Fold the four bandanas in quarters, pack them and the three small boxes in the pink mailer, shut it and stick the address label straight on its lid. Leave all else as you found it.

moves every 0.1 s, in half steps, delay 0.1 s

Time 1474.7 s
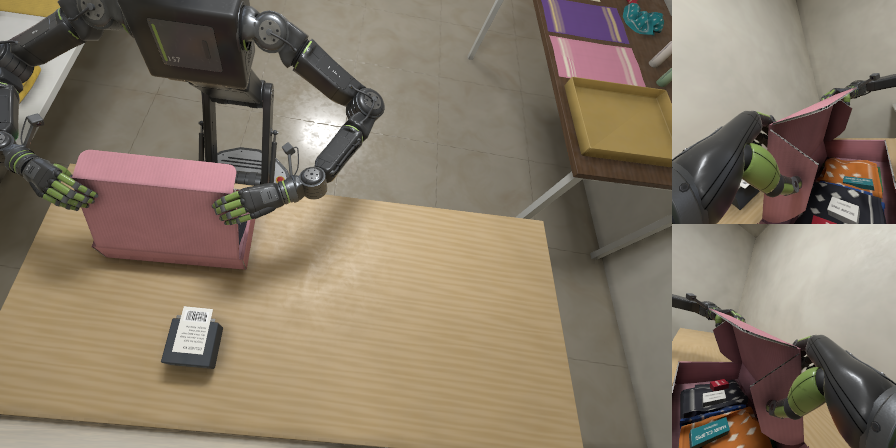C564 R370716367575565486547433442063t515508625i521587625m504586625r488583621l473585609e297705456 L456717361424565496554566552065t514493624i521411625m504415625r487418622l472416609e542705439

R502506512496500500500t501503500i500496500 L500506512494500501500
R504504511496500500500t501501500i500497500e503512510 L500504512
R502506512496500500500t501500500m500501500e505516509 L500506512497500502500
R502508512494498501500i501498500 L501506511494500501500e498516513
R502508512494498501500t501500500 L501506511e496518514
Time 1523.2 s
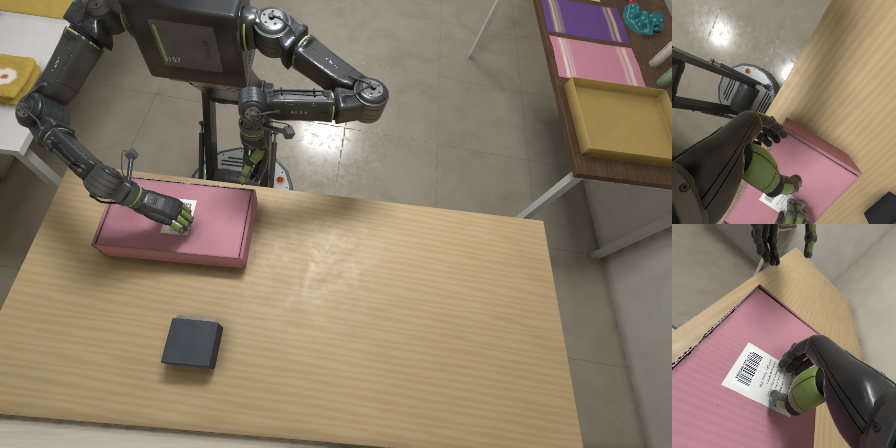C564 R414747366503600500600497491035t515522624i521572625m504572625r488573622l472575609e332706415 L464727388468565430474424441060t515491624i521416625m504416625r487415621l473413609e540682424

hold
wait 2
R499500503
R499504503
R499506503
R498506501
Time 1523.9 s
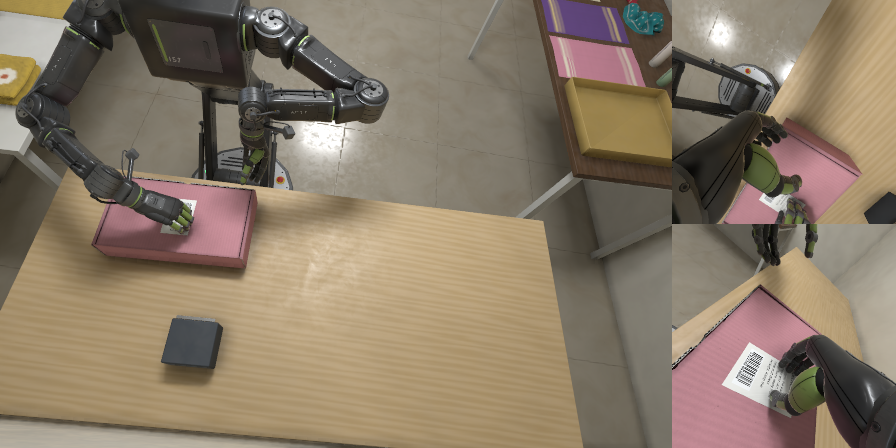C564 R414748366503600500600497491036t515521624i521572625m504572625r488573622l472575609e332706415 L464727388468565430474424441060t515491624i521416625m504416625r487415621l473413609e540682424

R498508501
R498510501
hold
R497508502
hold
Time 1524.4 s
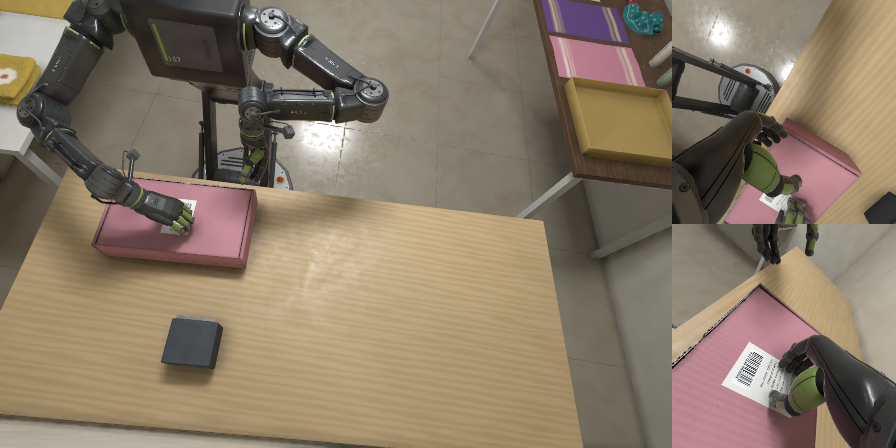C564 R414748366502600500600498491036t515521624i521572625m504572625r488573622l472575609e333706415 L464727388468565430474424441060t515491624i521416625m504416625r487415621l473413609e540682424

hold
R500498512500500500500
R500492521499500503500
R501490527
R501492531
R501502531
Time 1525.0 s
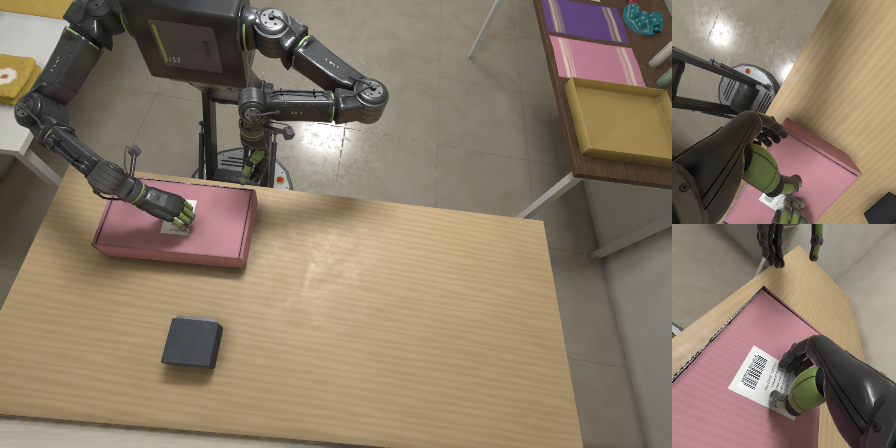C564 R414747369501600500600499491036t515521624i521572625m504572625r488573622l472575609e331706415 L464727388468565431474424441060t515491624i521416625m504416625r487415621l473413609e540682424

R500508525
R500506516
R498502505
hold
hold
Rt501500500
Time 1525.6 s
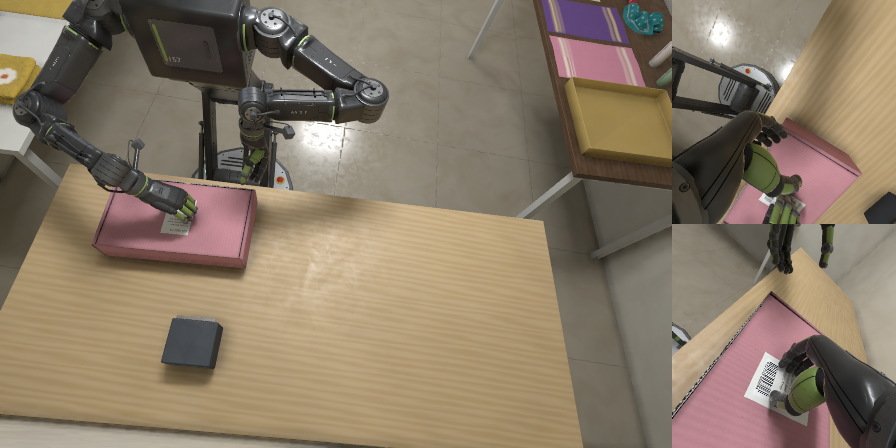C564 R415748374501600500600499491036t515521624i521572625m504572625r488573622l472575609e329707417 L464727388468565430474424441060t515491624i521416625m504416625r487415621l473413609e540682424

R498504501
hold
R499506503
hold
Ri500500501
Rt501501500
R497508502
R497508502
Ri500502500
Rt500501500
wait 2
R498498508502502503500
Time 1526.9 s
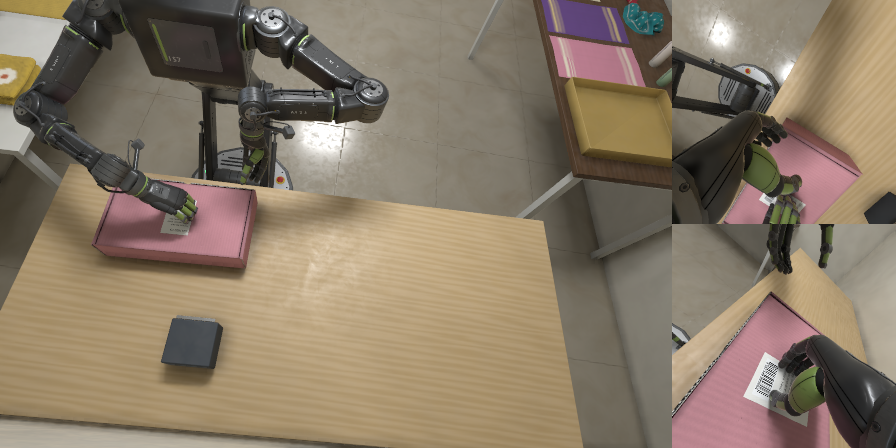C564 R415748374502600500600498491035t515521624i521572625m504572625r488573622l472575609e329707417 L464727388468565430474424441060t515491624i521416625m504416625r487415621l473413609e540682424

R499490514500502504500
R501488522
R499492528
R499502528t500499500
R500510521i500499500
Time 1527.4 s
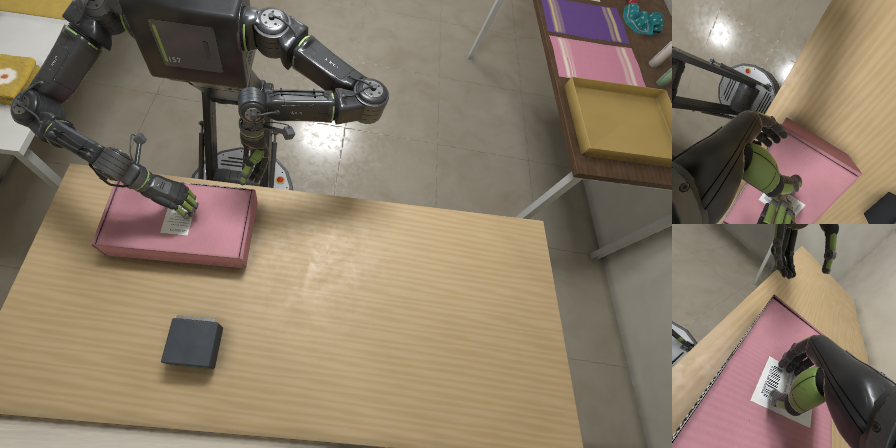C564 R415747378499600500599501490035t515522624i521573626m504572625r488573622l472575609e328707418 L464727388468565431474424441060t515491624i521416625m504416625r487415621l473413609e540682424

R500508512
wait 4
R497504504
R497506504
Ri501501500
R497506502
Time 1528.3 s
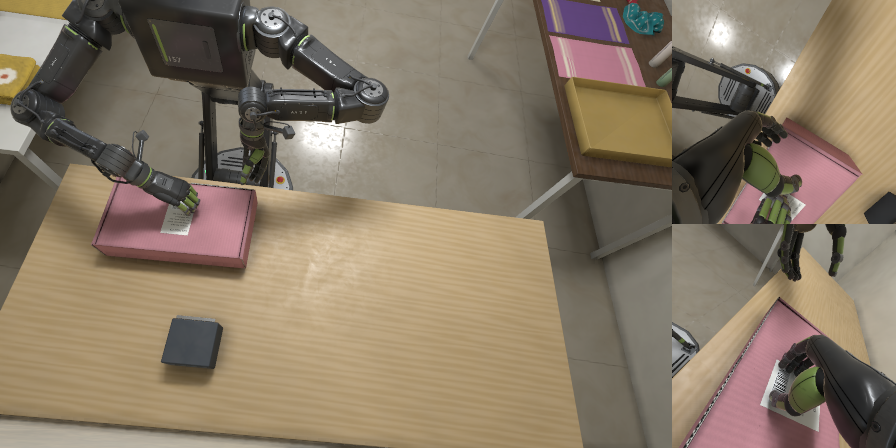C564 R415748380500600500599500490036t515521624i521572625m504572625r488573622l472575609e327708419 L464727388468565430474424441060t515491624i521416625m504416625r487415621l473413609e540682424

hold
R497508504
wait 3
R489496492502498503500i500502501
R480488481
R476488470
R474492469i500499500
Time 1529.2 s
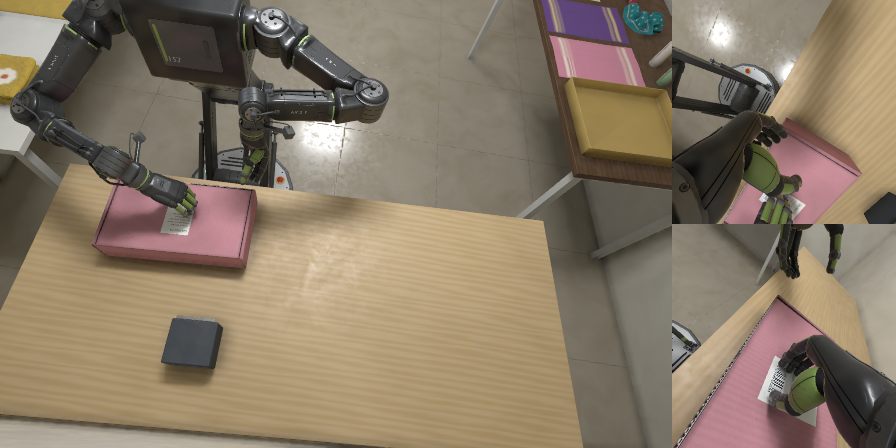C564 R413747377499600500600501491037t515521624i521574626m504572625r488573622l472575609e327707418 L464727388468565431474424441060t515491624i521416625m504416625r487415621l473413609e540682424

R474502469500500500500
R478508473
R488506486
hold
hold
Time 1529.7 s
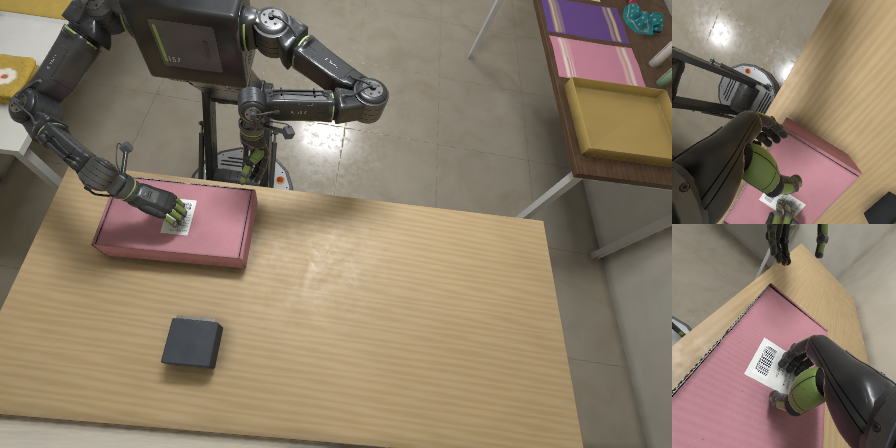C564 R408748371500600501600501491036t515521624i522573626m504572625r488573622l472575609e327706418 L464727388468565430474424441060t515491624i521416625m504416625r487415621l473413609e540682424

R498502501i499499499
R498504501
R498506501
R497506502m500501501
R497506502
hold
R497508502501500502500i500500501
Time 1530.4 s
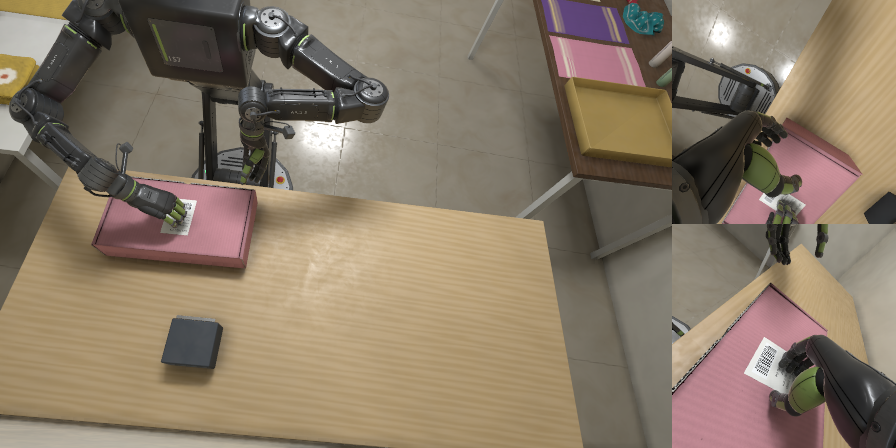C564 R408748371500600500600500491036t515521624i521572625m504571625r488573622l472575609e327706418 L464727388468565430474424441060t515491624i521416625m504416625r487415621l473413609e540682424

hold
Rm499502501
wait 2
R495490503t500488500i500514500m500516501r500512500l500512500
R488468502t500476500i500529499m500529500r500519501l500521497
R475448505499508498500t500474500i500531498m501529500r500523500l499524494
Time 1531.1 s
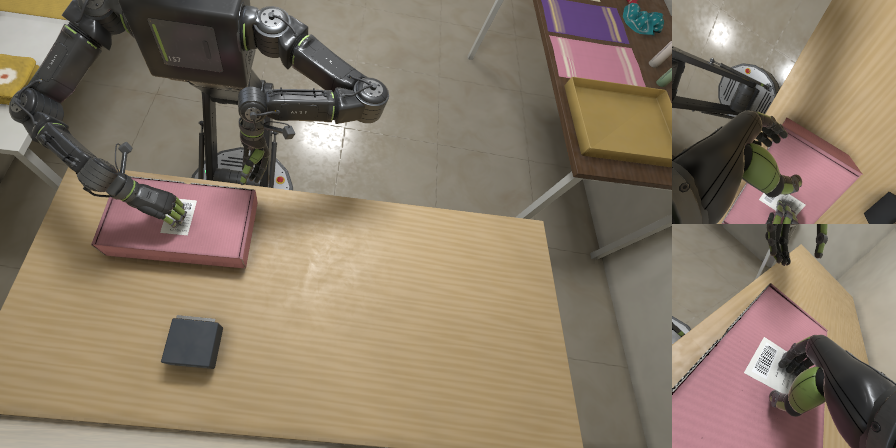C564 R408747371500600501600500491041t515519624i521575626m503576626r488576622l472578610e327706418 L464727388468565430474424441060t515491624i521416625m504416625r487415621l473413609e540682424

R458442507498516497500i500517499m500519499r500518499l500516494
R440444508497518495500t500489498i500504500m500507499r500512499
R426452507497518495500t500495499i500500501r500508499
R418462509497520495500r500504500
R418468509497520495500
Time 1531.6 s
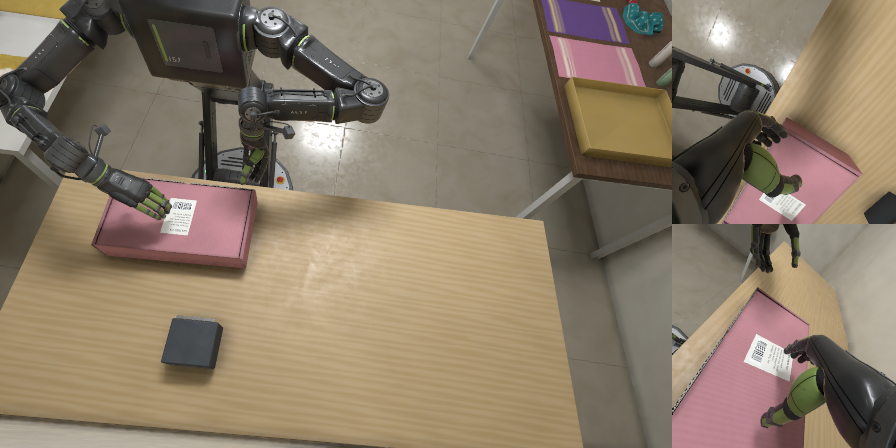C564 R392733372503600498597497476096t515490623i521604625m504605625r488604622l472603603e312700428 L464727388468565430474424441060t515491624i521416625m504416625r487415621l473413609e540682424

R420474508499520494500
R422478507499522494500
R422480509497522495500e452478561
R421480510497522495500
R421482510497522495500
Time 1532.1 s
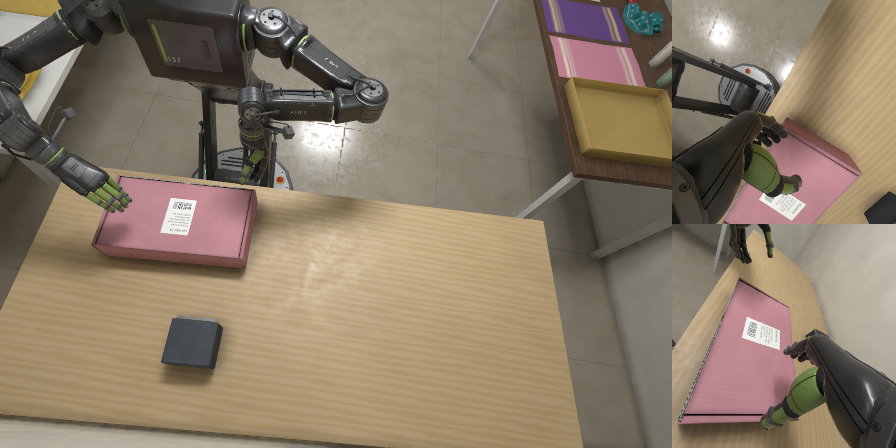C564 R371727373508600495590490457096t515490624i521602626m504605625r488605622l472603603e298695444 L464727388468565430474424441060t515491624i521416625m504416625r487415621l473413609e540682424

R418486509497520495500
R417490507497520495500
R420492508497522495500
R436494508498518497500
R456494506499510498500
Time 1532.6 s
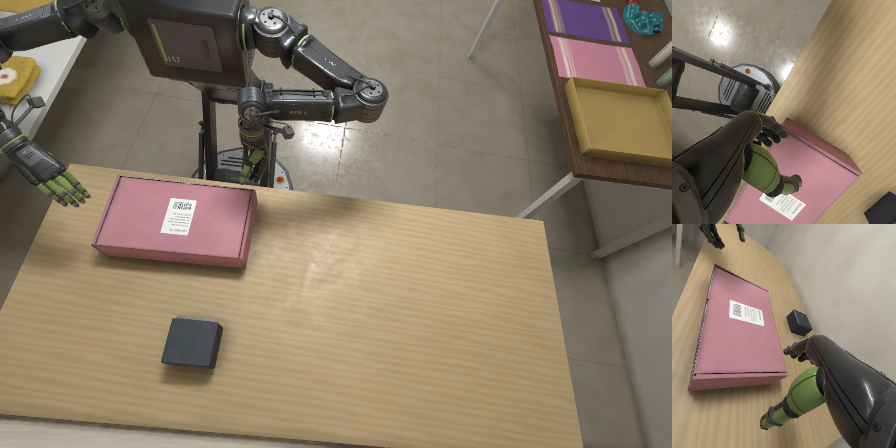C564 R349724375512599490578484440096t515490624i521602626m504605625r488605622l472603603e291689461 L464727388469565430474424441060t515491624i521416625m504416625r487415621l473413609e540682424

R479498503499504498500
R494498501
hold
hold
hold
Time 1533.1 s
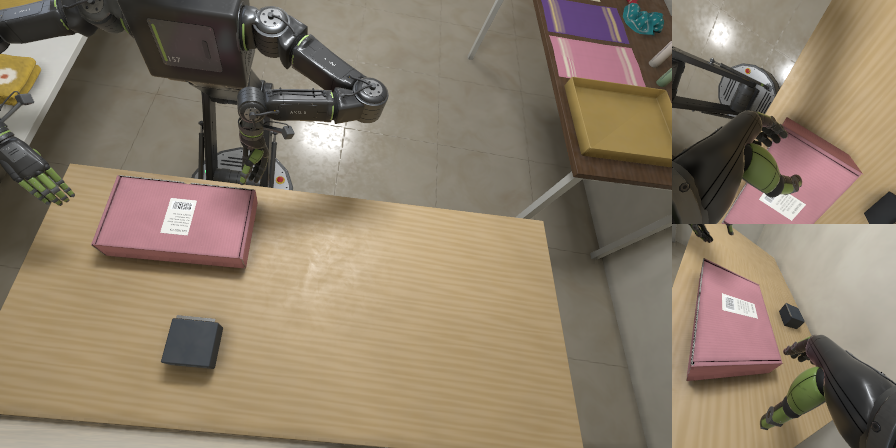C564 R344724375513599489576483438096t515490624i521602626m504605625r488605622l472603603e290688463 L464727388469565430474424441060t515491624i521416625m504416625r487415621l473413609e540682424

hold
hold
hold
hold
hold
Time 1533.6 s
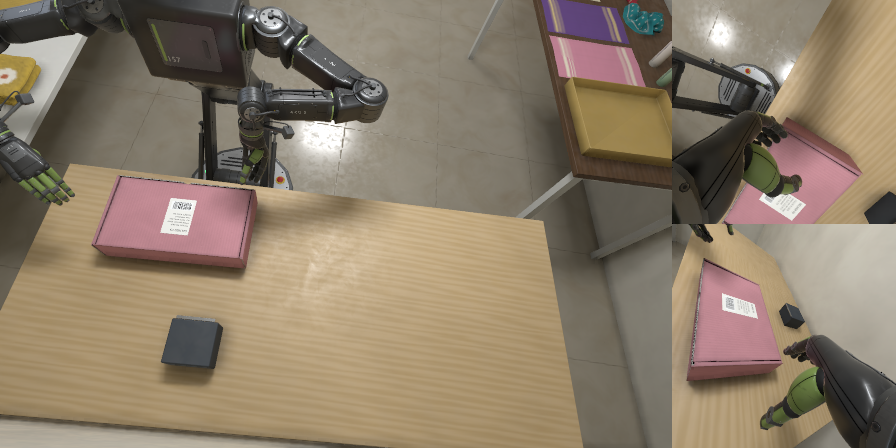C564 R344724375513599489577483438096t515490624i521602626m504605625r488605622l472603603e290688463 L464727388469565430474424441060t515491624i521416625m504416625r487415621l473413609e540682424

hold
hold
hold
hold
hold
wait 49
done
